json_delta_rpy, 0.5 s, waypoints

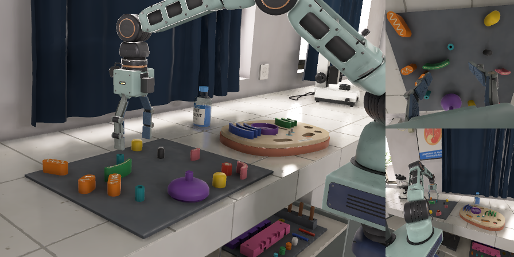R 566 288 99, 0 -1 -100, 23 -97 1, 108. Base. Camera -204 952 400, 63 -73 -25, -75 -66 5

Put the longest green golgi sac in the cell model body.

{"arm": {"position": {"x": 3.4, "y": 47.8, "z": -33.9}, "rotation": {"roll": 0.7, "pitch": -0.2, "yaw": -4.2}}, "base": {"forward": -0.2, "left": 0.1, "turn_left": 0.0}}
